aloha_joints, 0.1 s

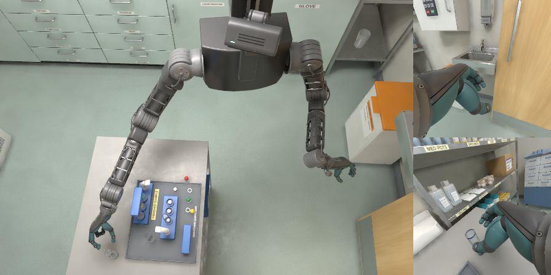R joints 14 35 10 65 20 -29 74, 637 -634 123, 73 22 -65, 30 -95 1, 50, tips 15 14 125, 24 79 125, 6 79 125, -10 40 66. L joints -10 23 -8 110 -37 -100 133, 415 458 94, 45 38 -81, 45 -88 -16, 41, tips 15 -19 124, 24 -75 125, 6 -75 125, -10 -40 66. Torso joints 511. Camera 848 -164 1570, -42 0 -91, 6 100 -3
[-0.174, 0.393, -0.146, 1.913, -0.638, -1.745, 2.321, 0.43, 0.015, -0.019, 0.124, 0.024, -0.075, 0.125, 0.006, -0.075, 0.125, -0.010, -0.040, 0.066, 0.249, 0.608, 0.168, 1.127, 0.354, -0.506, 1.297, 0.52, 0.015, 0.014, 0.125, 0.024, 0.079, 0.125, 0.006, 0.079, 0.125, -0.010, 0.040, 0.066, 0.511]

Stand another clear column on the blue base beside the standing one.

[-0.174, 0.394, -0.145, 1.914, -0.637, -1.745, 2.321, 0.43, 0.016, -0.018, 0.124, 0.024, -0.076, 0.125, 0.006, -0.075, 0.125, -0.010, -0.040, 0.065, 0.307, 0.586, 0.157, 1.040, 0.314, -0.465, 1.297, 0.52, 0.015, 0.014, 0.125, 0.024, 0.080, 0.126, 0.006, 0.079, 0.125, -0.010, 0.040, 0.066, 0.511]
